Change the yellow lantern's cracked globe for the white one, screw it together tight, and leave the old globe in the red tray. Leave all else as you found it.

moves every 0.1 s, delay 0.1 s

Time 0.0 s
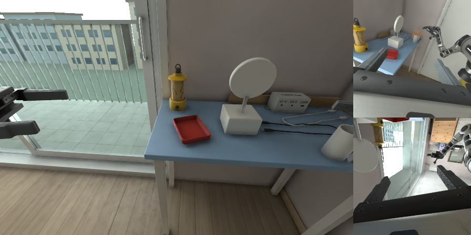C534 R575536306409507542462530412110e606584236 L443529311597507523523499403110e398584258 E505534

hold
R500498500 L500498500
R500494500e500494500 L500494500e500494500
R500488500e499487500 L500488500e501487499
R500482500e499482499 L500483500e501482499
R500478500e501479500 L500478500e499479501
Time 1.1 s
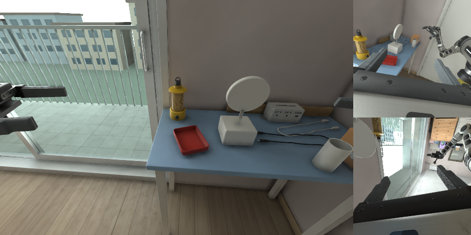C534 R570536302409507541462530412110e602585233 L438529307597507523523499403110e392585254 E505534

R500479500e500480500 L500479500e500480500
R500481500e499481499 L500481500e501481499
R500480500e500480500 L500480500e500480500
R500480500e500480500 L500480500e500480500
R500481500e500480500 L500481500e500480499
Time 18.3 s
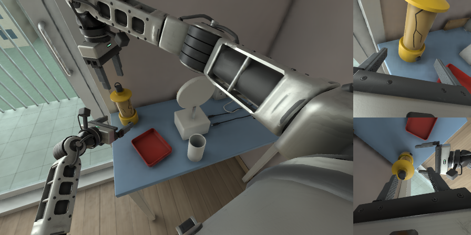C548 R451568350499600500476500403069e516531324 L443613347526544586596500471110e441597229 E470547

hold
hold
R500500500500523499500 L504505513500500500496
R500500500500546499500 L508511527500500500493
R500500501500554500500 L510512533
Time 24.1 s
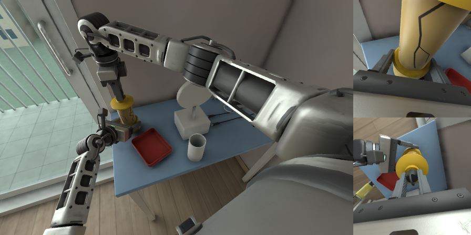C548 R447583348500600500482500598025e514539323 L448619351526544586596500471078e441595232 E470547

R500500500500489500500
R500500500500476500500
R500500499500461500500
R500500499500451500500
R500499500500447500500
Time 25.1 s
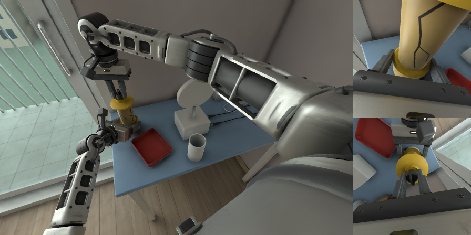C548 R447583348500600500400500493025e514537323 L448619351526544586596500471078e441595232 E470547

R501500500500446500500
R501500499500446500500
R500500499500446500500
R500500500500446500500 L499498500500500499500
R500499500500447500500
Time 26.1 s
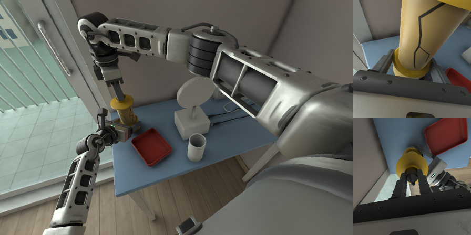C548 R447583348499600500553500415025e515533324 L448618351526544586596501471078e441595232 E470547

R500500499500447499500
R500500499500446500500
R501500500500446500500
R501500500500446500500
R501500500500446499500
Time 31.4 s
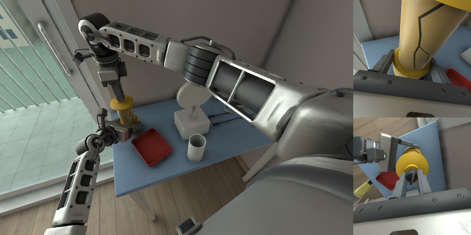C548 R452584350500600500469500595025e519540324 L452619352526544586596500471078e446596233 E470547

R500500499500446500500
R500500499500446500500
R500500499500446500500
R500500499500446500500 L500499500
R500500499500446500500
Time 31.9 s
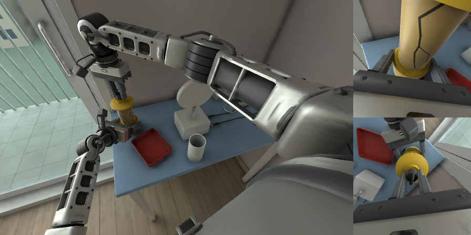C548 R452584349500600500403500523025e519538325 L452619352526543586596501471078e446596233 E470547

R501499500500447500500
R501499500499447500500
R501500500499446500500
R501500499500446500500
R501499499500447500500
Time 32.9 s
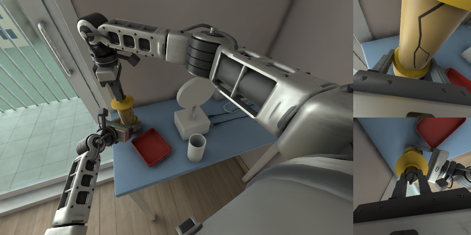C548 R451584349500600500525500403025e519534325 L452619352526545586596501471078e447596233 E470547

R501499500500446500500
R501499500500446499500
R501499500500447499500
R501500500500447500500
R501500501500446500500
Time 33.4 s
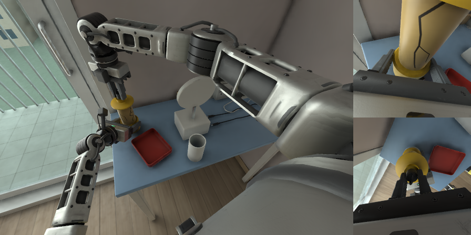C548 R451584349500600500595500470025e520533325 L452619352526545586596500471078e447596233 E470547

R501499501500446499500
R500499500500447499500
R501500500501447500500
R501500500501450500515
R500500500500469499500
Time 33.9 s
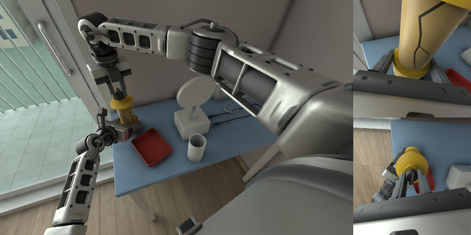C548 R452584349499600500575501566025e520532326 L452619352526544586596499471078e447596233 E470547

R500500500500489499500
hold
R500499499501504500500
R500499499500523500500e499503500
R500500500500543500500
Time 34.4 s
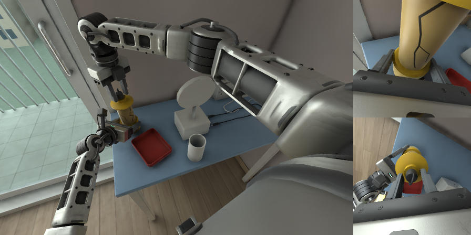C548 R452584349500600500556500583040e520532326 L452619352526544586596500471078e446596233 E470547

R500501500500552500500
R500500500500553500500
R500499500500554500500
R500500499500554500500
R500500499500553500500
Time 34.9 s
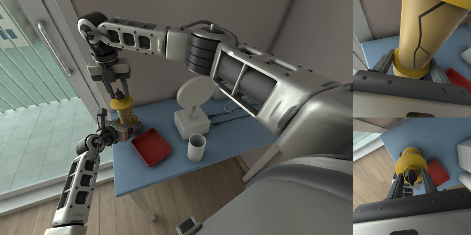C548 R452584350500600500600500504040e519533325 L452619352526544586596500471078e446596233 E470547

R500500500500553500500
R500500500500554500500
R500500500500554500500
R500499500501554500500e501506499
R500499500500554500500
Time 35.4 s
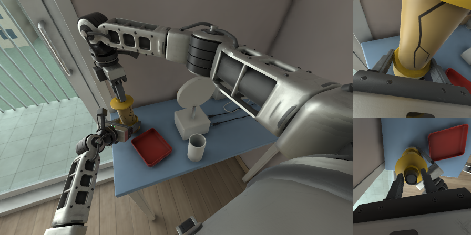C548 R452584349500600499556500417040e519534325 L452619352526544586596500471078e447596233 E470547

R500500499500553500500
R500500500500553500500
R500500500500554500500
R500500500500554500500
R500500500500553500500
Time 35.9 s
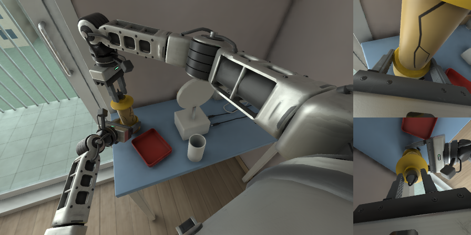C548 R452584349500600500458500409040e519537325 L452620352526544586596500471078e446596233 E470547

R501500500500553500500
R501500500500554500500
R500500500500554500500
R500499499500553500500
R500499499500553500500
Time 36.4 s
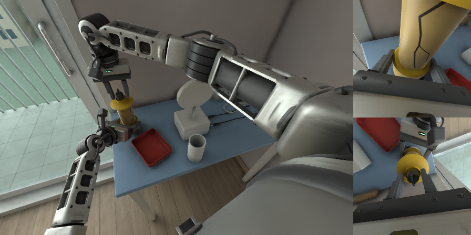C548 R452584350500600500401500489040e519538325 L452620352526544586596500471078e446596233 E470547

R500500500500554500500
R500500500500554500500
R500500500500553500500
R500500500499553500500
R500500499499554500500
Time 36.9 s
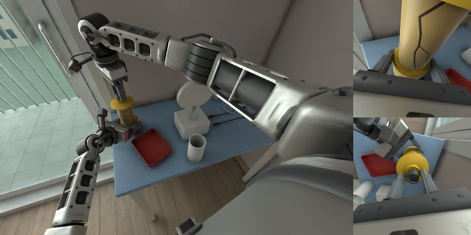C548 R452584350500600500431499573040e519539324 L452620352526544586596500471078e446596233 E470547

R500500499500550500500
R500499500500531500500
hold
R500500500
R500500499500500500460
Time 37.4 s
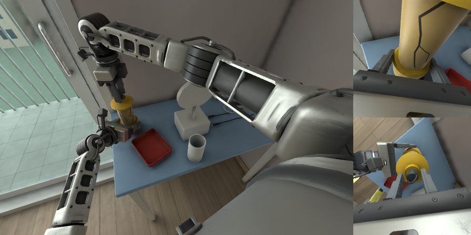C548 R452584350500600500503500600040e518540324 L452620352526544586596500471078e446596233 E470547

hold
R500500500
hold
hold
hold
R500500500500477500500
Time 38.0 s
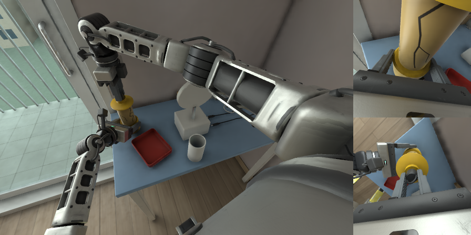C548 R452584349500600500503500600025e518540324 L452620352526544586596500471078e446596233 E470547

R500500500500454500500
R500500500501447500500
R501500500501447500500
R501500499500446500500
R500500500500446500500
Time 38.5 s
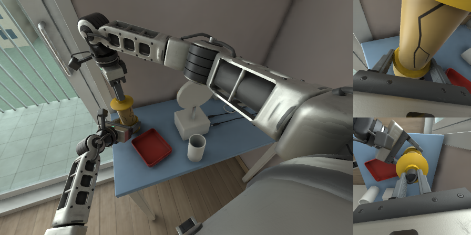C548 R452584349500600500434500575025e519539325 L452620352526544586596500471078e447596233 E470547

R500500500500447500500
R500500500500447500500
R501500499500446500500e502502500
R501500499500446500500
R500500499500446500500
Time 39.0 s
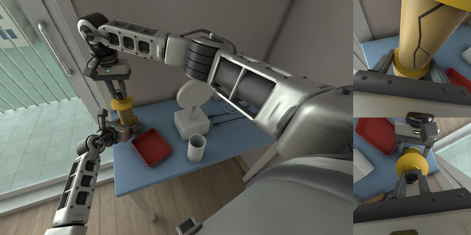C548 R452584350500600500402500483025e519537325 L452620352526544586596501471078e447596233 E470547

R500500500500446500500
R501500500500447500500
R501500500500447500500
R501500500500446500500
R501500500500446500500
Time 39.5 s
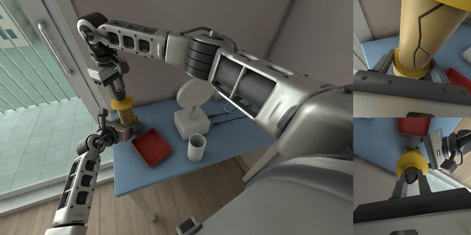C548 R451584349500600500464500407024e519536325 L452620352526544586596501471078e447596233 E470547

R501500500500446500500
R501500500500446500500
R501500500500447500500
R501499500500447500500
R501500500500446500500
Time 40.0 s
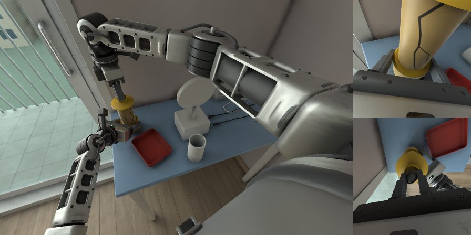C548 R451584349500600500561501421024e520534325 L452620352526545586596501471078e447596233 E470547

R500500500500446499500
R500500500500446499500
R501500500500446500500
R501500500500447500500
R501500500500447499500
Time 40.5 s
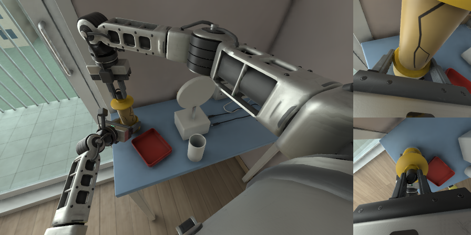C548 R452584349499600500599501512024e520533326 L452620352526545586596500471078e447596233 E470547

R500500500500446499500
R500500500500450499515
R501500500500469500500
R501500499500489500500
hold
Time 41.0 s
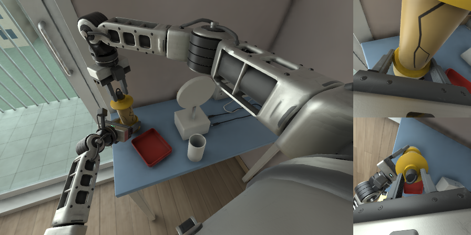C548 R452584350500600500555500584039e520532326 L452619352526544586596499471078e446596233 E470547

R499500499500504499500
R500500500500523500500
R500499500500543500500
R500499500500552500500
R500500500500554500500
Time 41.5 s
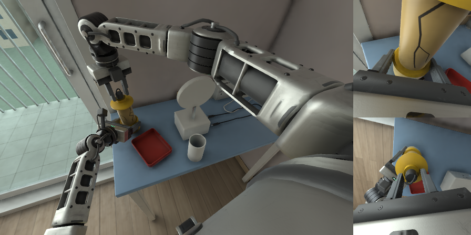C548 R452584349500600500572500569039e520532326 L452619352526544586596500471078e447596233 E470547

R500500500500554500500e500506499
R500500500500553500500
R500500499500553500500
R500500500500554500500
R500500500500554500500
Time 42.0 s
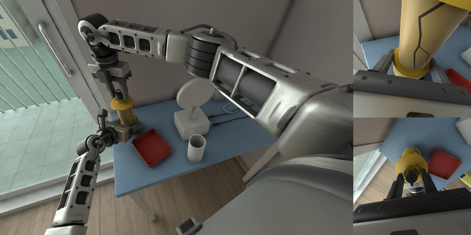C548 R452584349500600500594500465039e519535325 L452620352526544586596500471078e446596233 E470547

R500500500500553500500
R500499500500553500500
R500499500500554500500
R500500499500554500500
R500500499500554500500
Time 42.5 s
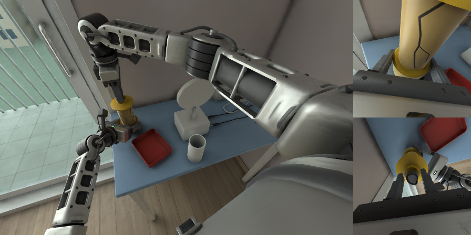C548 R452584350500600500518500402039e519536325 L452620352526544586596500471078e446596233 E470547

R501500500500553500500
R501500500500553500500
R500500500500554500500
R500500500500554500500
R500500500500553500500
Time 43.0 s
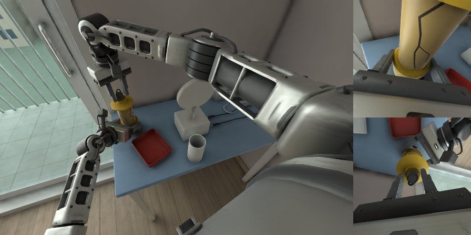C548 R452584349500600500426500433039e519537325 L452620352526544586596500471078e446596233 E470547

R500500500500553500500
R500499499500554500500
R500499499500554500500
R500500500500554500500
R500500500500553500500
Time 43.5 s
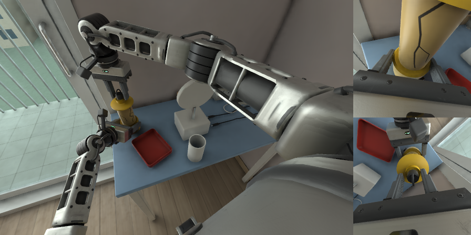C548 R452584349500600500402500519039e519538325 L452620352526544586596500471078e446596233 E470547

R500500500500553500500
R500500500500554500500
R500500500499554500500e497508498
R500500499499550500500
R500500499500531500500
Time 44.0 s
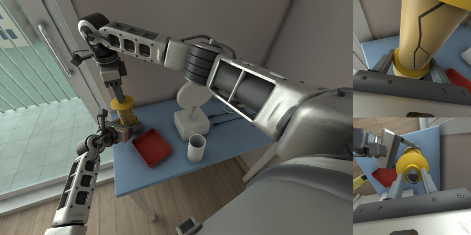C548 R452584350500600500475500597039e518540324 L452620352526544586596500471078e446596233 E470547

hold
R501500500
R500500500500500500461
R500500500
hold
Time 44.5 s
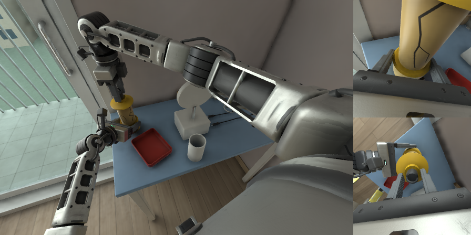C548 R452584349500600500503500600025e518541324 L452619352526544586596500471078e446596233 E470547

hold
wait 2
R500500500500477500500
R500500500500454500500
R500500500500447500500
R500499499500447500500
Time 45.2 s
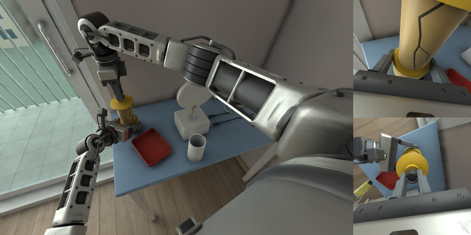C548 R452584350500600500469500595024e518540324 L452619352526544586596500471078e447596233 E470547

R500499499500446500500
R500500499500446500500
R500500500500446500500
R501500500500446500500
R501500499500447500500
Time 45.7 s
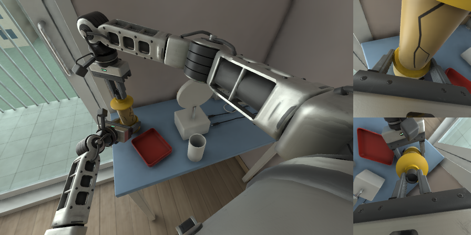C548 R451583350500600500403500523024e519537325 L452619352526544586596500471078e447596233 E470547

R501500499500447500500
R500500499500446500500
R500500500500446500500
R501499500500447500500
R501499500500447500500
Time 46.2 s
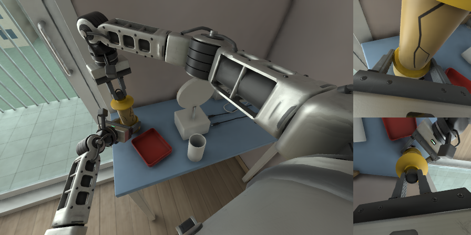C548 R451583349500600500430500429024e519536325 L452619352526544586596501471078e447596233 E470547

R501500500500446500500
R501500500500446500500
R501500500500446500500
R501499500500446500500
R501499500500447500500
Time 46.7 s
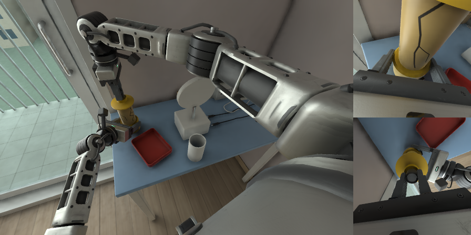C548 R451583349500600500525500403024e519534325 L452619352526545586596501471078e447596233 E470547

R501500500500447500500
R501500500500446500500
R501499500500446500500
R501499500500447499500
R500500500500447499500
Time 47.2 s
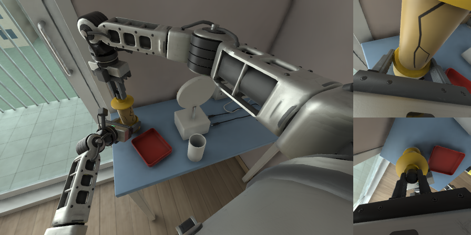C548 R452583349499600500596501471024e520533326 L452619352526545586596501471078e447596233 E470547

R500500500500446500500
R501500500500446500500
R501499500500446500500
R500499500500450499515
R500500500500469499500
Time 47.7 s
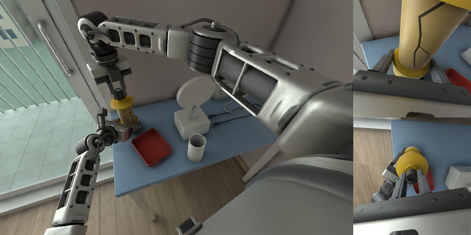C548 R452583349499600500574501567024e520532326 L452619352526544586596500471078e447596233 E470547

hold
hold
R500499499500504500500
R500499499500521500500
R500500500500540500500
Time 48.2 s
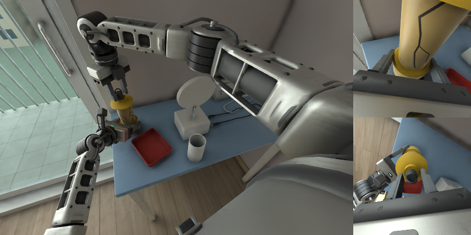C548 R452583349500600500556500583039e519532325 L452619352526544586596500471078e446596233 E470547

R500500500500549500500
R500500500500550500500e500506499
R500500499500550500500
R500501499500550500500
R500500500500550500500
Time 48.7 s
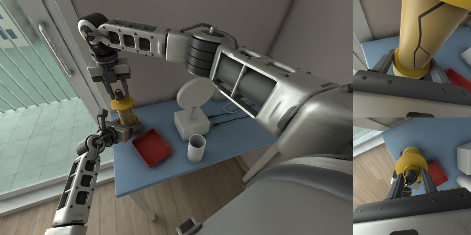C548 R452584349500600500599500511039e519534325 L452620352526544586596500471078e446596233 E470547

R500499500500550500500
R500500500500551500500
R500500500500551500500
R500500500500550500500
R500500500500550500500
